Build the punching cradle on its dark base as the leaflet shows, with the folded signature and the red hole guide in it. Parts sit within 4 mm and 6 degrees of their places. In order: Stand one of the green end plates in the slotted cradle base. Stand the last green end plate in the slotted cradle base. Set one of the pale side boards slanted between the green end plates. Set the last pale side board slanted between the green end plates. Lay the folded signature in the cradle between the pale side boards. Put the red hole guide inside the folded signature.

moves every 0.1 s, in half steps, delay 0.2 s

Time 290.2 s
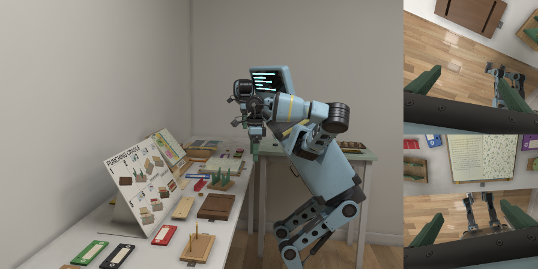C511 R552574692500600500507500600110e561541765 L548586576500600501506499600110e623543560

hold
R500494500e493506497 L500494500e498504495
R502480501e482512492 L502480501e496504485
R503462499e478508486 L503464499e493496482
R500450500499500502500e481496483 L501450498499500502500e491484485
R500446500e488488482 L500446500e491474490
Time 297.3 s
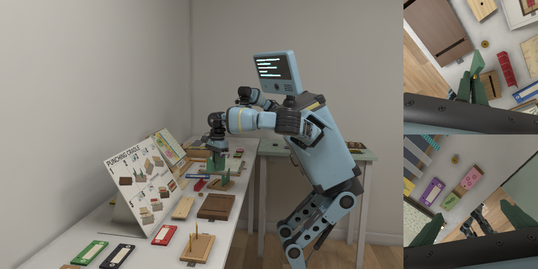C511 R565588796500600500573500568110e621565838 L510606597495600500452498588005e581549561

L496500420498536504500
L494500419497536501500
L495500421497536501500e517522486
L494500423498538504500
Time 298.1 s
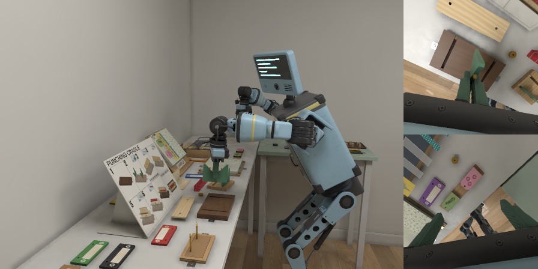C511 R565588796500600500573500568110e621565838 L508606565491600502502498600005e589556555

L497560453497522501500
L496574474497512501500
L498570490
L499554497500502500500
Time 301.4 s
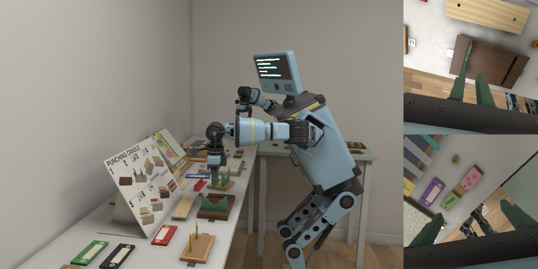C511 R565588796500600500573500568110e621565838 L509608559500600500511500599028e586554557

L516500574500462500500
L517500575500462500500
L517500577500462500500
L515500576502462501500
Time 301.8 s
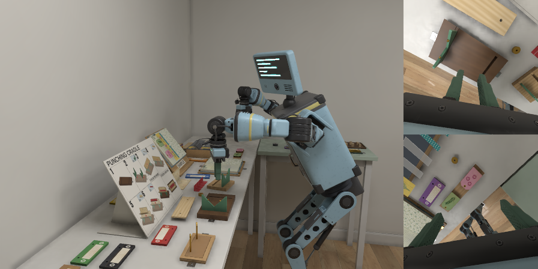C511 R565588796500600500573500568110e621565838 L513607577500600500480500598028e587553557

L515500576502462501500e488494508
L516500574500462500500e484492511
L516500574500462500500e483486514
L515500576502464501500e482484516
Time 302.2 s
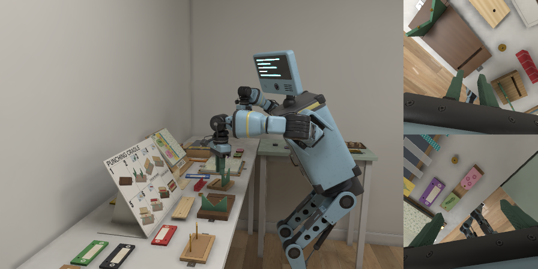C511 R565588796500600500573500568110e621565838 L516607592500600500457500590028e584550559

L517500575503464499500
L517500575501462498500
L515500576500462500500
L515500576500462500500
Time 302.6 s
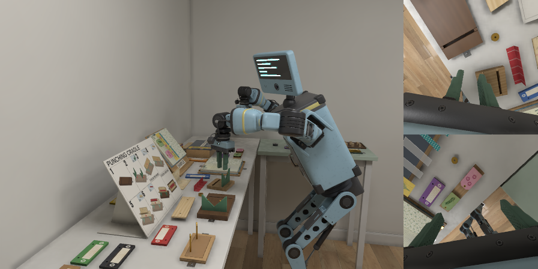C511 R565588796500600500573500568110e621565838 L519607608500600500434500575028e580546563

L516502574500462500500
L516510574502464501500e471482531
L514520567502466501500e469492530
L509534543500478500500
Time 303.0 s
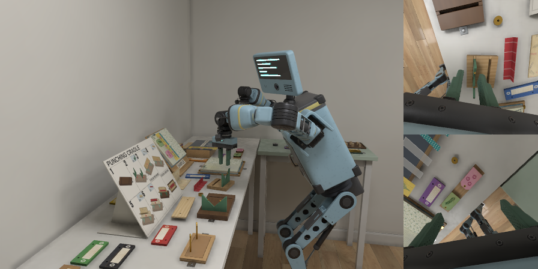C511 R565588796500600500573500568110e621565838 L522607624500600500416500554028e574541570

L503538519500490500500
L500526504
L500510500
hold
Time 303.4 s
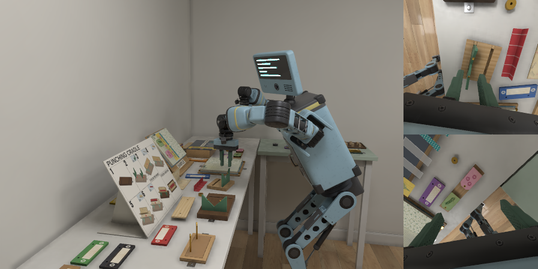C511 R565588796500600500573500568110e621565838 L524614632500600500409500541028e570541573

hold
L500526500
L499554502
L500568500
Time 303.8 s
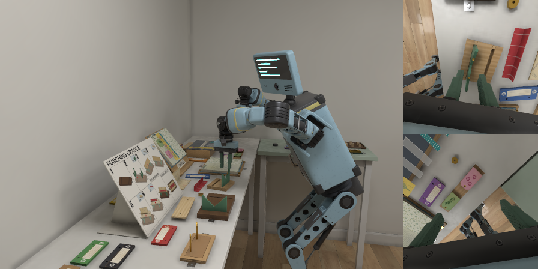C511 R565588796500600500573500568110e621565838 L524616632500600500409500542028e569542573

L498564499
L500556500
L500546500e489524500
L500526500502500501500
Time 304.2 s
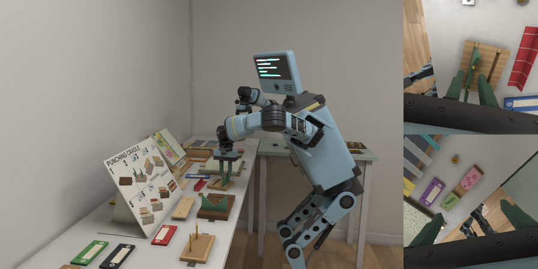C511 R565588796500600500573500568110e621565838 L524628632500600500409500542028e566546575

L498508499
hold
L500500500500500500472
hold
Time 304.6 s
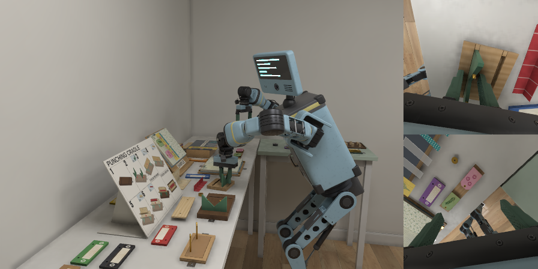C511 R565588796500600500573500568110e621566838 L524633632500600501409500542028e565549574

hold
hold
hold
hold
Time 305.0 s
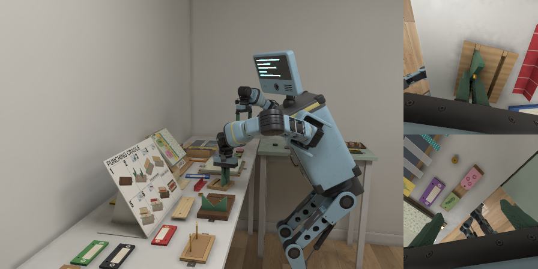C511 R565588796500600500573500568110e621566838 L524633632500600501409500542005e565549574

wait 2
L502468501
L502434501
L501406498500504500500
L500398491498508499500
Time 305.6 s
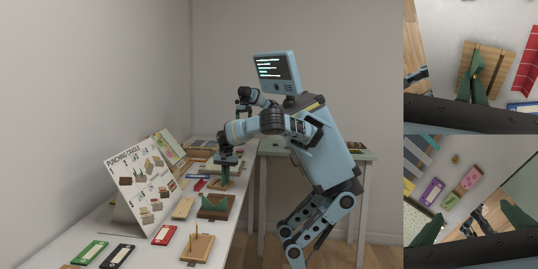C511 R565588796500600500573500568110e621566838 L524624632500600501409500542005e567546574

L495414476497520501500
L494440465497530501500
L491466455499536502500e525510474
L491482455498538504500e524518471
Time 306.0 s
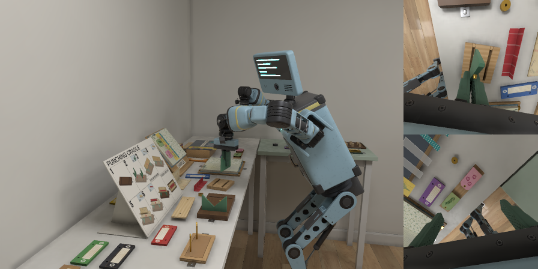C511 R565588796500600500573500568110e621566838 L523607627499600500418499557005e573540571

L491494455498538504500
L491496455497538503500
L491498455497538501500
L491500455499538502500
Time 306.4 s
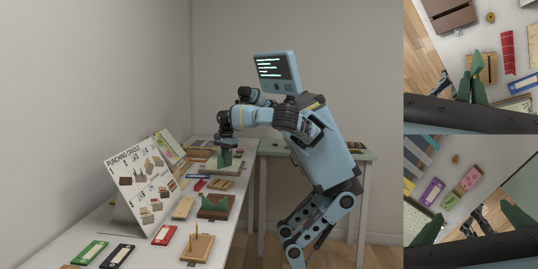C511 R565588796500600500573500568110e621565838 L521606618496600500434498575005e578544565

L491500455498538504500
L491500455498538504500
L491500455497538503500
L491500455497538501500
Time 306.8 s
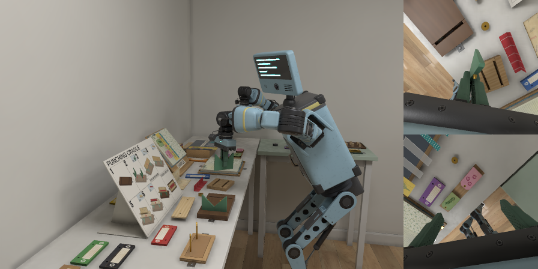C511 R565588796500600500573500568110e621565838 L520606608494600500458498591005e583547561

L491498457499538502500
L491500455499538502500
L493504456498538504500
L493508456498538504500
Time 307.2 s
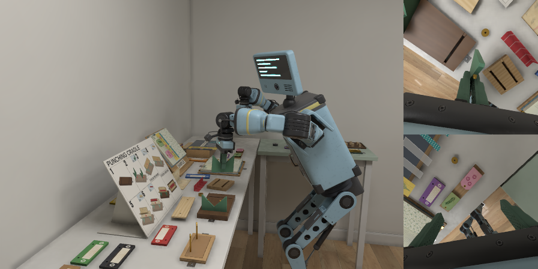C511 R565588796500600500573500568110e621565838 L518606599493600501485498599005e587551558

L491518457498538504500
L492532459499536502500
L493556466499528502500e507532490
L494572478499520502500
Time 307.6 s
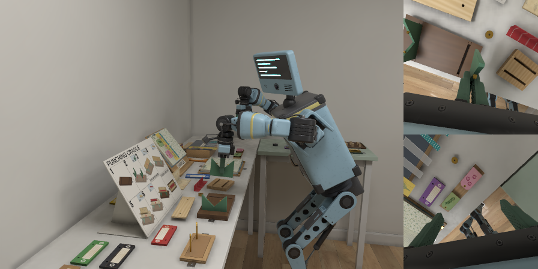C511 R565588796500600500573500568110e621565838 L516611589491600503516499599005e590555555

L497572488
L500556496
L500530500
L499510502
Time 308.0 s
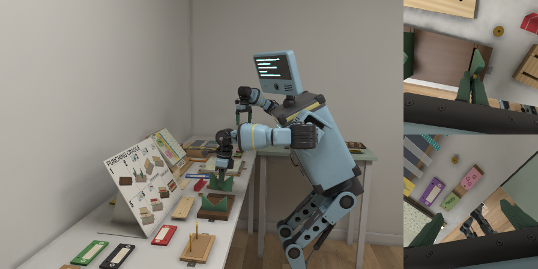C511 R565588796500600500573500568110e621565838 L515624586490599503522499598005e590560554

hold
hold
L500510500500502500500
L500518500
L500520500
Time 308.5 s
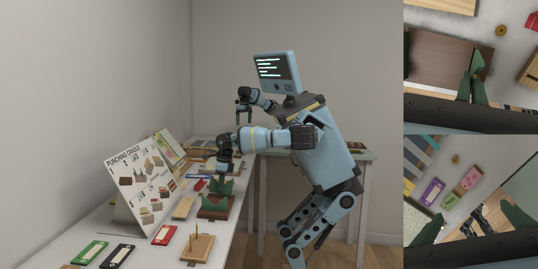C511 R565588796500600500573500568110e621565838 L515626587490599503522499598005e590560554

L500514500
L502512501499500497500
L502512501498500495500
L502514501498500490500
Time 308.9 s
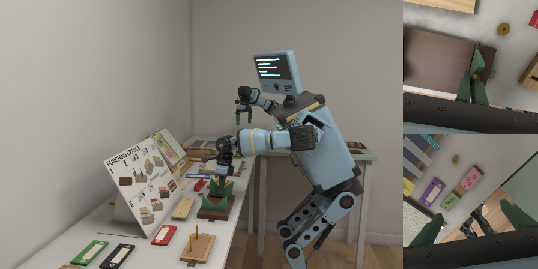C511 R565588796500600500573500568110e621565838 L515629586490599503523499597005e589561554

L500516500497500488500
L499516502497500488500
L499512502499500493515
L499506502
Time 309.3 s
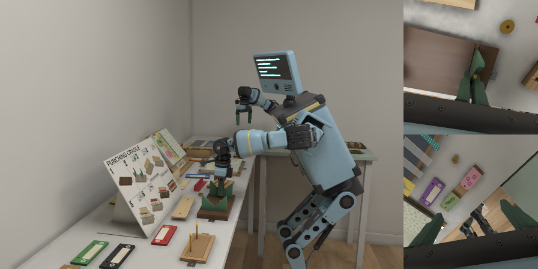C511 R565588796500600500573500568110e621565838 L515632586498600501523500597005e584559557

hold
hold
hold
hold
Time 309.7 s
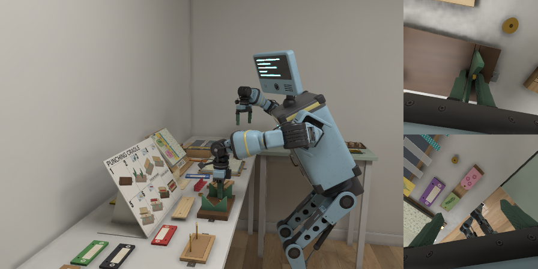C511 R565588796500600500573500568110e621565838 L515634587500600501523500597020e584559557

L498466499501500498500
L498430499
L500404500
L502398501e508476501
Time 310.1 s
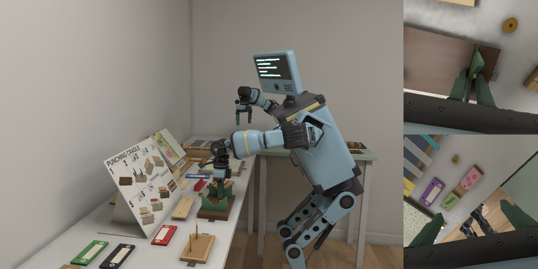C511 R565588796500600500573500568110e621565838 L515629587500600501522499597020e584557557

L500412500e503480503
L498438499e500482504
L498468499e498490504
L500490500
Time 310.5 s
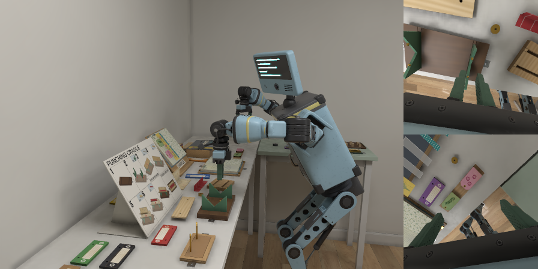C511 R565588796500600500573500568110e621565838 L515610587500600501523499597020e586553557

hold
hold
hold
B501500501
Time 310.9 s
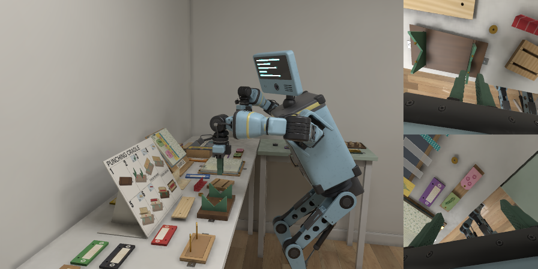C511 R565588796500600500573500568110e621566838 L515607586500600501523499597020e586552558

B506500509
B515500524
B526501542
B536502556
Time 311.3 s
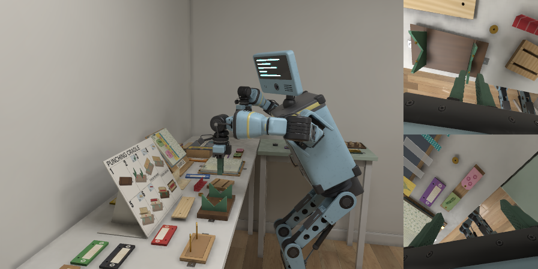C511 R562587795500600500572500569110e614566837 L516607584500600501521499598020e587552556

B542502564
B543502567
B541502565
B537502558
